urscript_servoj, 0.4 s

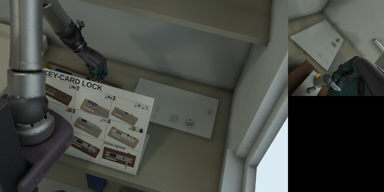R joints -28 33 -8 114 135 -54 -53, 443 12 955, -10 -9 -99, 25 -97 6, 10, tips 17 33 124, 23 59 125, 6 57 124, -10 43 56, -22 42 51. Torso joints 738. Base. Camera -408 -542 1938, 63 26 -73, 46 -88 9
servoj([-0.4819, 0.5772, -0.1447, 1.9855, 2.3542, -0.9501, -0.9194])
rq_move(229)
set_thumb([0.017, 0.033, 0.124])
set_index([0.023, 0.059, 0.125])
set_middle([0.006, 0.057, 0.124])
set_ring([-0.010, 0.043, 0.056])
set_little([-0.022, 0.042, 0.051])
set_torso([0.738])
set_base([0.000, 0.000, 0.0000])

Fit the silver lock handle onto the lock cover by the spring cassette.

servoj([-0.5301, 0.5979, -0.1877, 2.0139, 2.2708, -0.8968, -0.9071])
rq_move(255)
set_thumb([0.019, 0.065, 0.109])
set_index([0.020, 0.042, 0.118])
set_middle([0.005, 0.044, 0.117])
set_ring([-0.011, 0.043, 0.055])
set_base([0.000, 0.000, -0.0001])
